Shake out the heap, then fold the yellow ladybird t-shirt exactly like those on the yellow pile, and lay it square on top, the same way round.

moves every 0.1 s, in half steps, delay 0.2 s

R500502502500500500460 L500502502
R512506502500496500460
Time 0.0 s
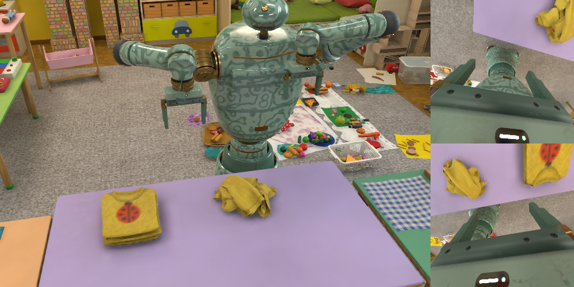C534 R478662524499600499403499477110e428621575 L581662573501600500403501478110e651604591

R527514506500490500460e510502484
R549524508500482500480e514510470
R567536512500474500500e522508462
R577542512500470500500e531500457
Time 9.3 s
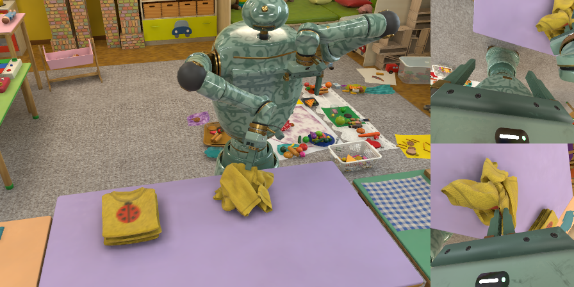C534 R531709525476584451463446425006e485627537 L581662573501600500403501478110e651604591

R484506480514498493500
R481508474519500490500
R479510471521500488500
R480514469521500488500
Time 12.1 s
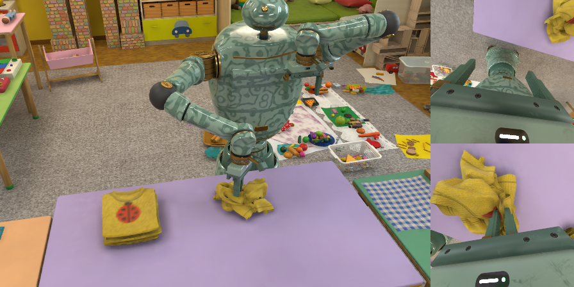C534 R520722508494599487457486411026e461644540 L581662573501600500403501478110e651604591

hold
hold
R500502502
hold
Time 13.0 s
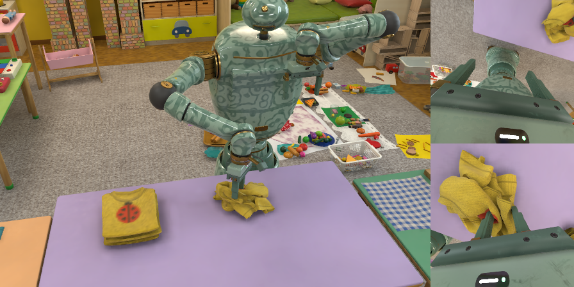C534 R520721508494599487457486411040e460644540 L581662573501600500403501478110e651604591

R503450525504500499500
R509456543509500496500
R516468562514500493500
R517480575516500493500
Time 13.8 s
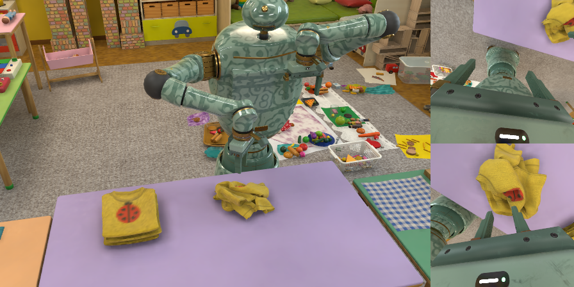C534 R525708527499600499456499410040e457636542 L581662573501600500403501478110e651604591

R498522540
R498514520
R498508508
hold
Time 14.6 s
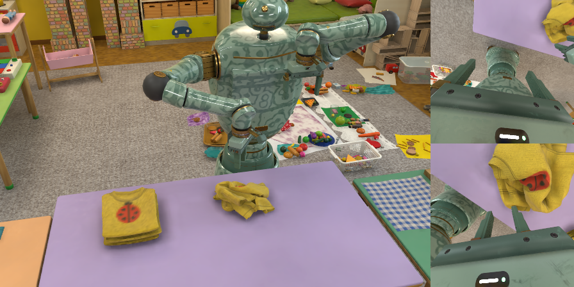C534 R524713538500600500456500410040e456637543 L581662573500600500402500478109e651604591

R511512494 L494560442495506523480
R511514496 L488566438497506526500
R509514496 L487568436494506527500
R509516496 L484568438494508527500
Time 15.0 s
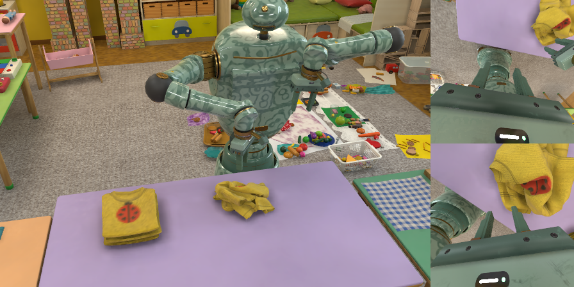C534 R527714537500600500456500410040e458638542 L580673562486599499403486482050e656616586

R509518496 L482566439494508527500
R507520495 L480566441494506527500
R507520495 L480568441494506527500
R507522497 L477568442494506527500
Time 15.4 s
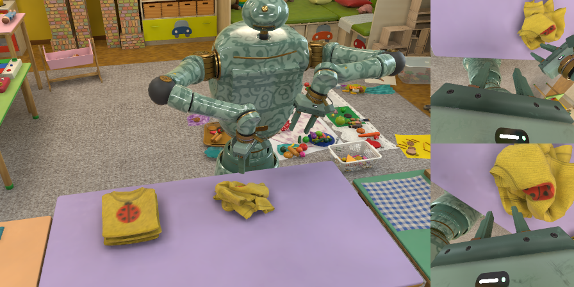C534 R529718536500600500456500410040e461641540 L576689547464593497407464489050e660640581

R507524497 L477568444495506525500
R507526497 L472566447496506522500
R505528497 L470566449498506520500
R505530497 L464566448498506520500
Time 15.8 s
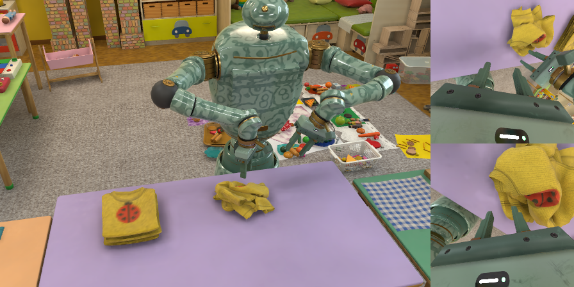C534 R530722535499600500456500410040e462643539 L571701537449586497414449494050e659653580

R505534497 L462568447498506520500
R505536497 L460568449498506520500
R504538499 L459564453498506520500
R502532498 L465552462499504516500
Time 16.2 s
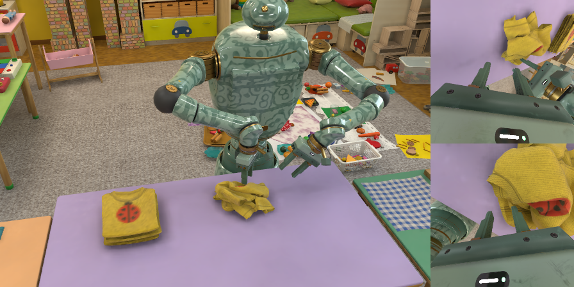C534 R531728534499600500456500410040e464647538 L564715526438578500422438498050e652668577

R500524500 L473540474498502512500
R500512500 L484520487498502508500
L493506494
hold
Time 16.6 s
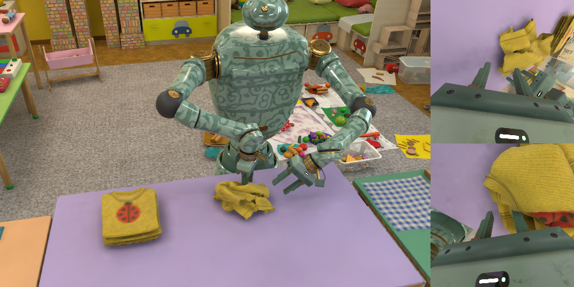C534 R531734534499600500456500410040e466651538 L557725519429571502429429501050e640680575

hold
R500504500
R500506500
R500510500
R500510502
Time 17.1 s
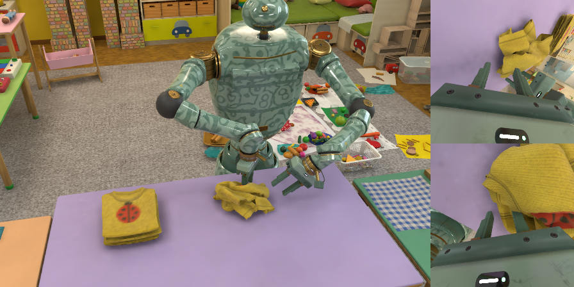C534 R531734534500600500456500410040e466652538 L557725518429570502430429501050e640680575

R500510502
R500502500
hold
hold
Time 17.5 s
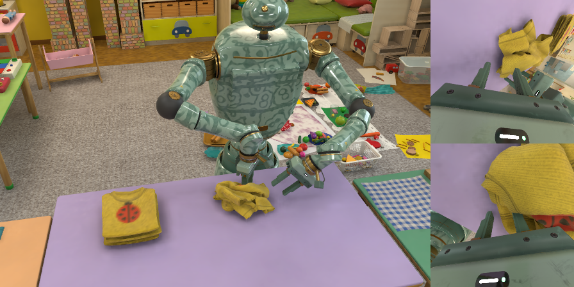C534 R532736534500600500456500410040e466652538 L557725518429570502430429501050e640680575

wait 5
R500504502
hold
R500506502
hold
hold
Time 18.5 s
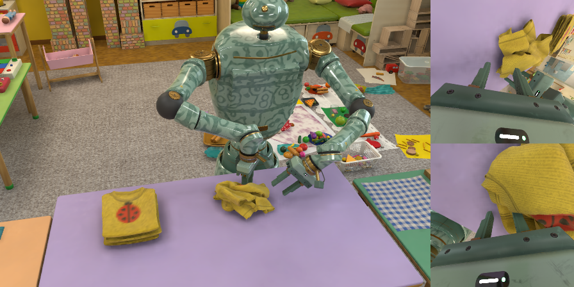C534 R531735534500600500456500410040e466652538 L557725518429570502430429501050e640680575

hold
R500506500
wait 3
R500506502500500500460
hold
hold
R500504502502500498500
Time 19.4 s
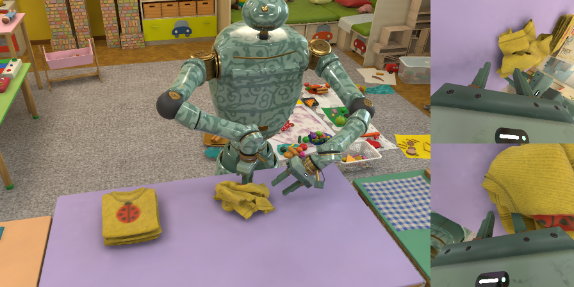C534 R531736534499600499456499410005e466652538 L557725518429570502430429501050e640680575

R500506502
hold
hold
hold
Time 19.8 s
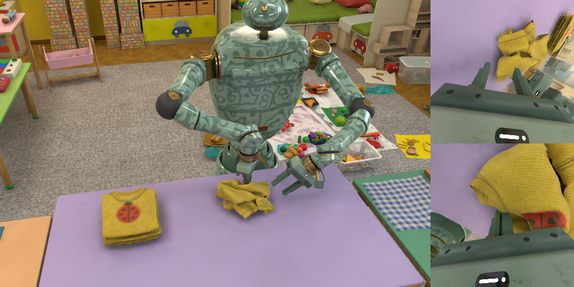C534 R532736534500600500456500410003e466652538 L557725518429570502430429501050e640680575

R500508502
hold
hold
R500506502
hold
hold
R500508502
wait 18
L500502500500502500497
L500502500496506499500
R500508502500500498500 L502500502490512500500
R500506502498500498500 L504498503482520500500
R500506502499500496500 L504498501478526499500
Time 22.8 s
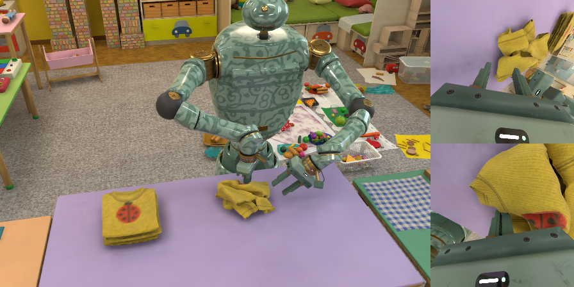C534 R532736534500600500456500410003e466653538 L557725518429571502429429505047e640680574

R500506502499500496500 L502498500476528499500
R500506502499500496500 L502498502476528499500
R502506502499500496500 L502498502476528499500
R500506502499500496500 L502498502476530499500
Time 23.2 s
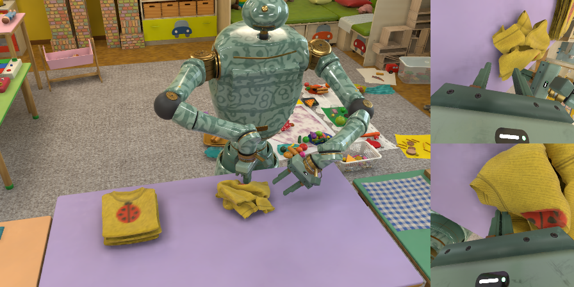C534 R531736534503600498456500410003e463653539 L558724519430571504433433533047e639681575

R500506502499500496500 L502500502476530499500
R500506502499500496500 L502500500476528499500
R500506502499500496500 L502498500476528499500
R500506502499500494500 L502498502476528499500
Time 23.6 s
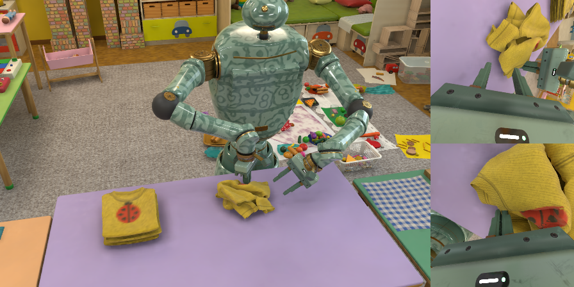C534 R532736534506600496456500410003e462654539 L558723519432573506443442558047e638681574

R500506502499500494500 L502500502476528499500
R500504502497500495500 L502500500476528499500
R500504502497500495500 L502500500476528499500
R500506502499500496500 L500500500476528499500
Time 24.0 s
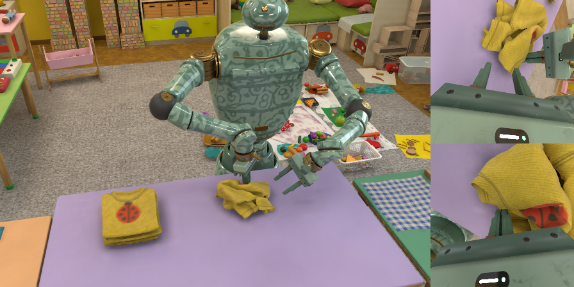C534 R531735534510599495456500410003e459654540 L558722519433574507457454578047e637682574

R500506502499500496500 L500500502476528499500
R500504502499500496500 L500500500476530499500
R500504500499500496500 L502502500476530499500
R500504500499500496500 L500502500478528499500
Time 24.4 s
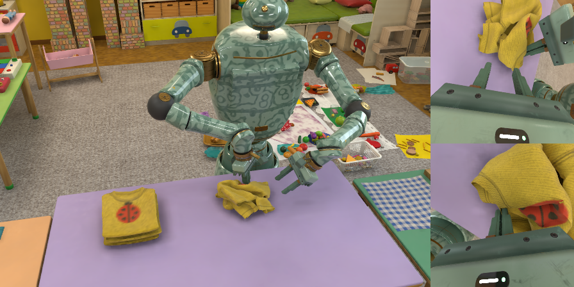C534 R531735534513599493456500410003e457655541 L559722519435576507476470592047e636682574

R502504502497500493500 L500502502476528499500
L500502502476528499500
R500504500499500496500 L502502502476528499500
R500504500499500496500 L502502500478530499500
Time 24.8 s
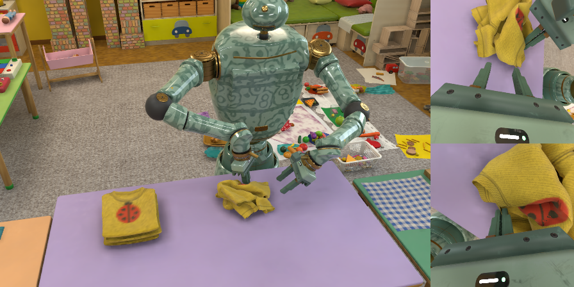C534 R532735534517598492456500410003e456656542 L559722519437578507496487599047e635683574

R500504502497500493500 L500502500478530497500
L498502502480530498500
R500504502499500496500 L498502502480532498500
R502504500499500496500 L498504502480532498500
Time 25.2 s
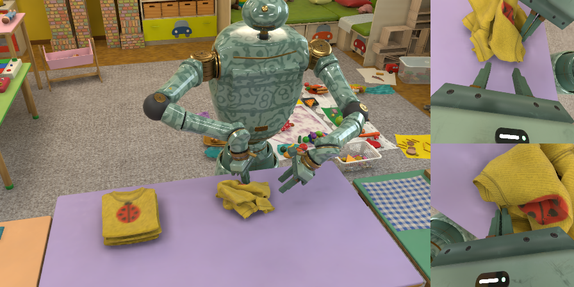C534 R531735534520598490456500410003e454656543 L559722519440579508515501599047e634683574

R500504500497500495500 L498504502480532498500
R500504502497500495500 L497502504480532498500
R500504502499500496500 L495502503480530498500
R500504502499500496500 L493504503480530498500
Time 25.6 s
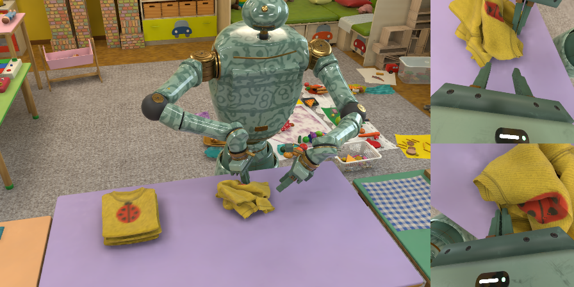C534 R531735534522597489456500410003e452657544 L558722520443582510539515591047e632683573

R500504500497500493500 L494504501480532500500
L494504501480532500500
R502502502499500496500 L493504503480532498500
R502502502499500496500 L493506503480532498500
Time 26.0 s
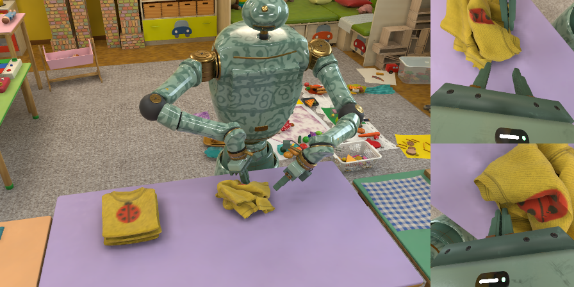C534 R531735534526596487456500410003e450658546 L557723520447584511561529574047e629684572

R500504500497500495500 L493504503480532498500
R500504500497500495500 L491504502480530498500
R500502502499500496500 L489504502480530498500
R500502502499500494500 L489506502480532498500
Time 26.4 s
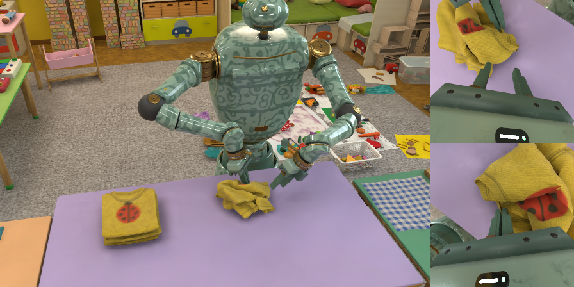C534 R532735534529595485456500410003e448659547 L556723520451586510576537553047e627684572

L489506502480532498500
R500502500497500495500 L489506502480532498500
R502502500497500495500 L489506502480532500500
R502502500497500495500 L489506502480532500500
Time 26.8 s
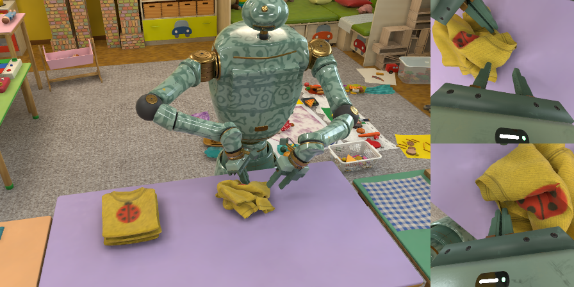C534 R531735534531594485456500410003e447659548 L554724521454588509586542531047e625685572

R500502500499500496500 L489506502480532498500
R500502500499500496500 L489506502480530498500
R500502502499500496500 L489504502484524499500
L494504501488516500500
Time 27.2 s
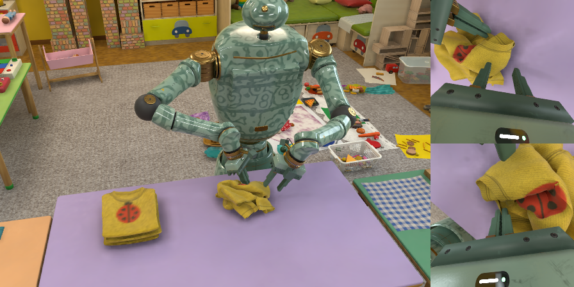C534 R531735534535592483456500410002e445660549 L551725521457590506590543500047e622686572

R500504500498500498500 L496504501494510499500
hold
hold
hold
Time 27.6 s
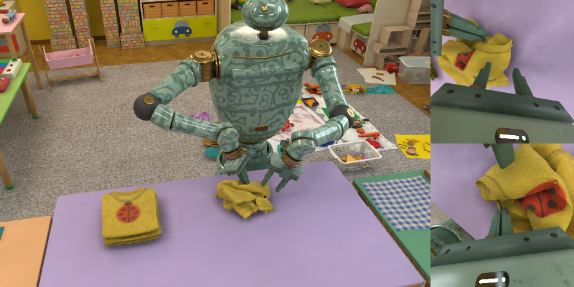C534 R531735534536591482456500410002e444660550 L550725521458591505590542490047e621686572

hold
hold
L502504500
hold
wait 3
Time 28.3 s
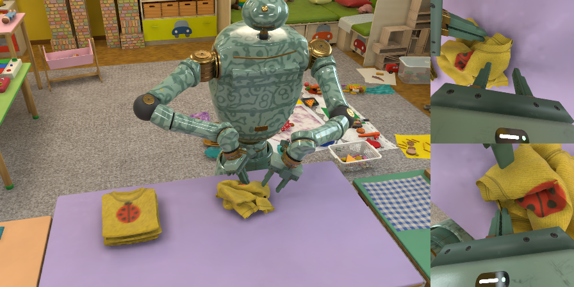C534 R531735534536591482456500410002e444660550 L550726521458591505590542490047e622686572

hold
L498506502
L496510501
L496514501
L496514501
L495512503
L494512501
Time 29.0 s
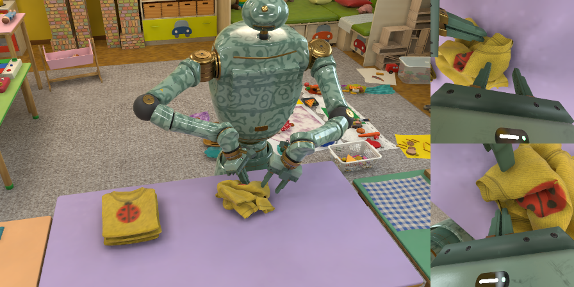C534 R531735534536592482456500410002e444660550 L550727521458591505590542490047e621687572

L494512501
L496512501
L496512501
L496514501
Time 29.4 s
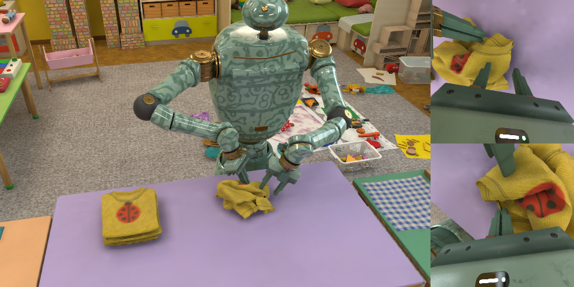C534 R531735534536592482456500410002e444660550 L548730521458591505590542490047e620688573

L496514501
L496512501
L496512501
L496512501
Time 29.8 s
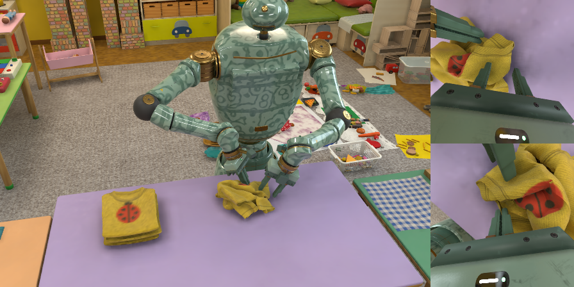C534 R531735534536592482456500410002e444660550 L548732521458591505590542490047e618689573

L496512501
R500502500 L500502500
hold
hold
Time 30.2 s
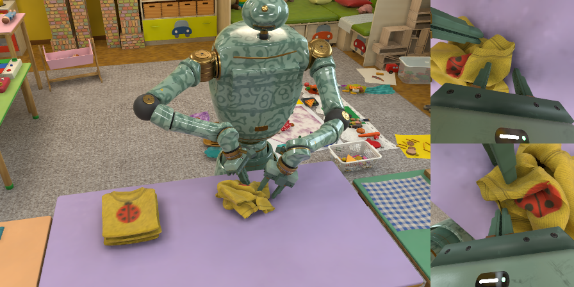C534 R531735534536592482456500410002e444660550 L547733521458591505590542490047e618690573

hold
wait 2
L500502502500500500460
L500502502500500500460
L500502500500500500460
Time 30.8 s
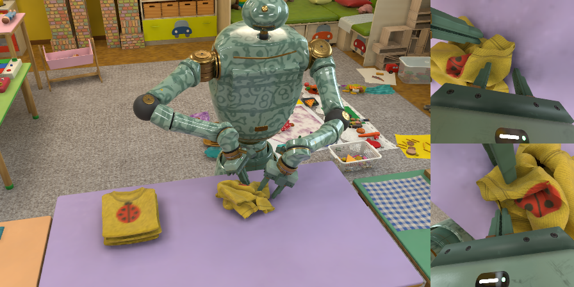C534 R531735534536591482456500410002e444660550 L547733521458591505590542490047e618690573

L500502500500500500491
L500502500500500500495
hold
hold
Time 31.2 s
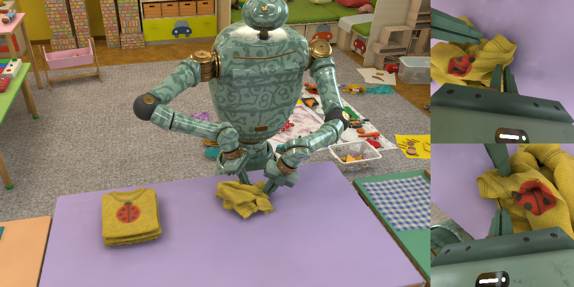C534 R531735534536591482456500410002e444660550 L547733522458591505590542490005e618690573

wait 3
L500504500
L500506500
hold
L500506502
L500508502
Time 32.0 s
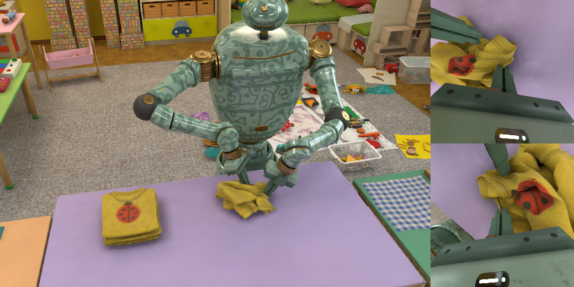C534 R531734534536591482456500410002e444660550 L547734521458591505590542490003e618690573

hold
hold
L500504500
hold
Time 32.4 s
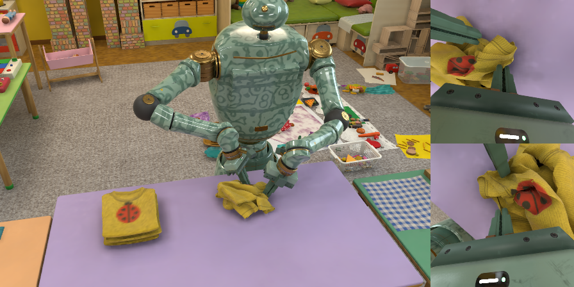C534 R531734534536591482456500410002e444660550 L547734522458591505590542490003e618690573

L500504500
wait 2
R498492500502498502500 L506492501500494498500
R496480499501494504500 L512480500501486496500
R496466497502492509500 L518464500501480494500
R495456497502490511500 L522454503502474492500
R495452495504488511500 L524450503504470493500
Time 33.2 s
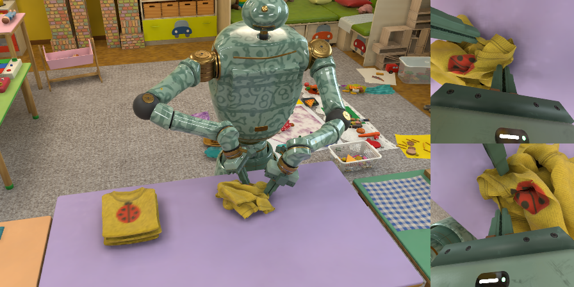C534 R531732533535592484458500409002e444657549 L549731521459591503591541497003e621689573

R493452494504488511500 L524450503504470493500
R495454495503488513500 L522452503504472491500
R495456495501488513500 L522454503504472491500
R495458493500488510500 L520456502501470494500
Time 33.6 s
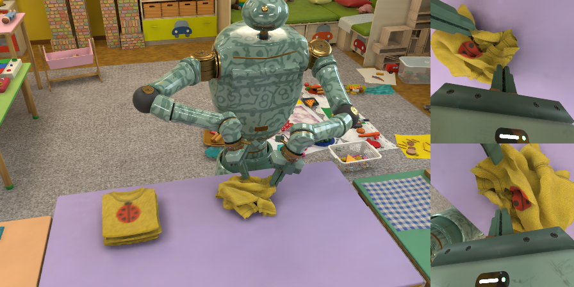C534 R529721532528595489466499406002e446649548 L554721522465594496592535517003e627682571

R495460493496488507500 L518460502501470496500
R497464493495490505500 L516462503501470496500
R498466491493490505500 L516464503500470498500
R498466489491490504500 L516464503500468498500
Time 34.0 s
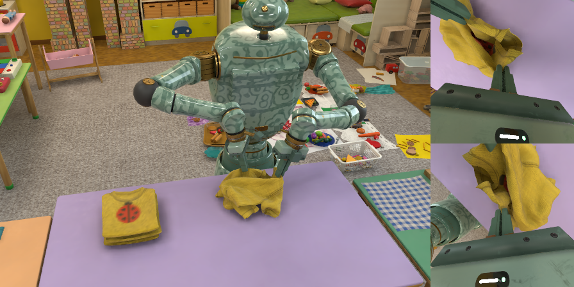C534 R529712531522597490474496403002e447643547 L558711522470595490588531537003e632676569

R500466490491490504500 L514466503500468498500
R498468491491490504500 L514468503500470500500
R498470491491490504500 L513470505500470500500
R498470489491490504500 L513468505500470498500
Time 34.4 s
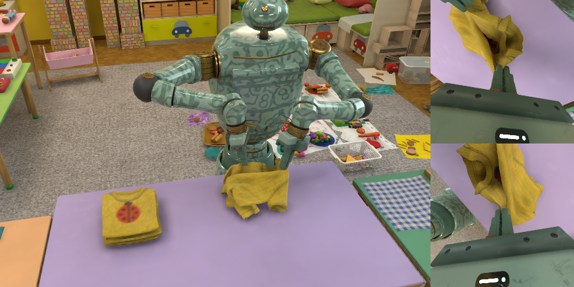C534 R528705529520597486481490402002e447640547 L561704523474595484579530554003e635671569

R500470490491490504500 L511468504500470498500
R500468490491490504500 L511468506500470498500
R500468490491488504500 L513468507500468498500
R500466490491488504500e503472505 L513466507500468498500
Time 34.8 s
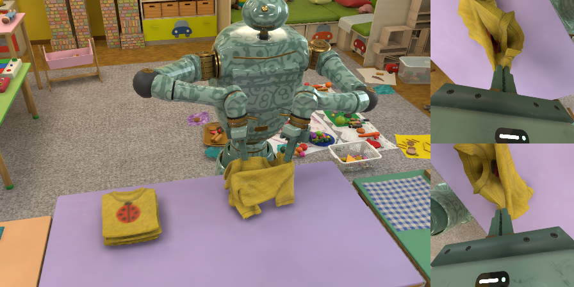C534 R528698526519596481488483402002e447637548 L564697524479595479565530570003e637664568

R500466490491490504500 L511466504500470498500
R500464492491490504500 L511464504500470500500
R500462490491490504500 L513462505498470500500
R502458490491490504500 L513458507498470500500
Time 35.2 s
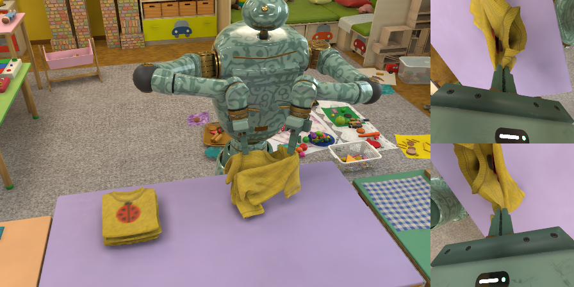C534 R528690524517596476497477403002e448632549 L566690525486596475548529583003e639655567

R502454490489492504500 L513454505496470499500
R502452490489492506500 L513452505492470500500
R502450488487494505500 L515448505488472500500
R505446487485494505500 L516444503488472500500e502448509
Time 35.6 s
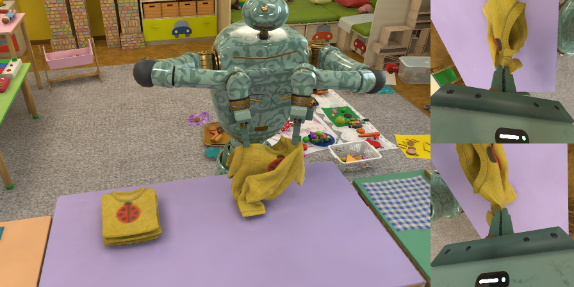C534 R528680522516594470505469405002e448626550 L570680526493595469525532591003e640641568

R505442487485494505500 L516440503487474501500e502448511
R503440486484494507500 L516438503487474501500e501440515
R503436486484494507500 L516436503485472501500e502430521
R504434491485494505500 L514434503485472501500e494428521
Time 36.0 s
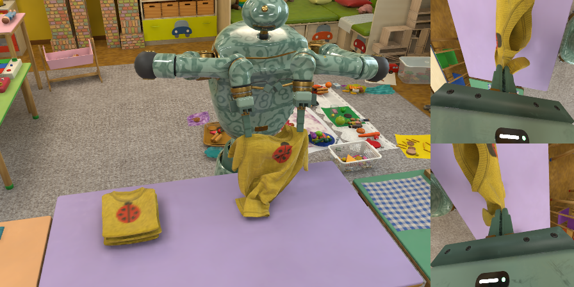C534 R529668518514591461511460409002e450620551 L573667526499591459507541591003e641630571

R504432491485494505500 L512430502485472501500e487432522
R502430492485496505500 L508428502485474501500
R501426494483496505500 L506426499486478499500
R501422496480496500500 L504422499482486498500
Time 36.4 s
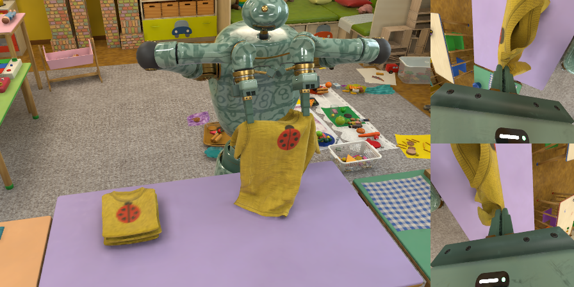C534 R530653516512587452517451415002e452613554 L576652527508587451488550586003e639617575

R501420496478498497500 L502418498478494496500
R501414494477500495500 L501414496477500495500
R503412496477500495500 L501412496477500495500
R501408496477500495500 L502406498477500493500
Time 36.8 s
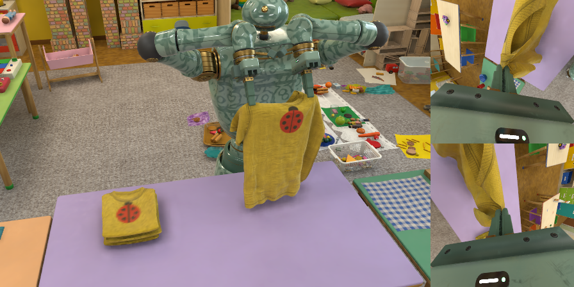C534 R530636515513579440518439423002e453607558 L576635526514579440482561577003e637606580

R501408496479500494500 L502406498479500494500e485466521
R500422498483500494500 L500424498482500496500
R500444498486500497500 L502446498486500497500
R500470498 L502470498490498498500
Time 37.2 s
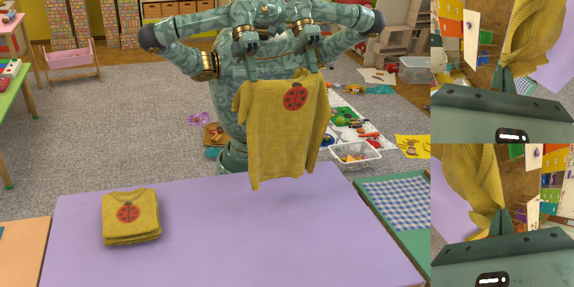C534 R530616514516568429515427434002e453602561 L577615525516568429485573567003e634599584

hold
R500502502
hold
hold
